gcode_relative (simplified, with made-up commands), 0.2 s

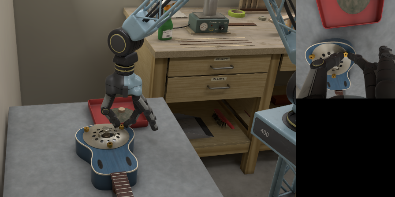R 535 -321 87, 1 1 -100, -95 33 0, 8, tips 0 -16 175, 30 106 172, 0 15 177, -30 103 173. Camera 1017 730 780, -42 -78 -46, -89 45 7

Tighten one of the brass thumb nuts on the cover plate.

G91 G1 X-0.9 Y0.3 Z1.7 A-0.4 B-0.3 C12.5 S10.7
M100 (thumb) 0.0 -1.7 0.2
M100 (middle) 0.0 1.1 0.2
